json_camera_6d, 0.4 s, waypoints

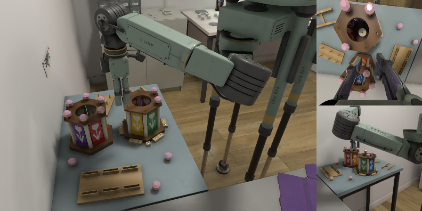R -122 -32 762, -1 79 61, 35 58 -74, 38. Base. Camera 617, -1 -81 -59
{"arm": {"position": [-0.122, -0.032, 0.762], "rotation": [0.938, -0.206, 0.279, 0.347, 0.579, -0.738], "gripper": 0.038}, "base": [0.000, 0.000, 0.000]}

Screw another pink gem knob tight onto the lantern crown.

{"arm": {"position": [-0.162, 0.054, 0.713], "rotation": [0.332, -0.603, 0.726, 0.942, 0.255, -0.219], "gripper": 0.038}, "base": [0.000, 0.000, 0.000]}
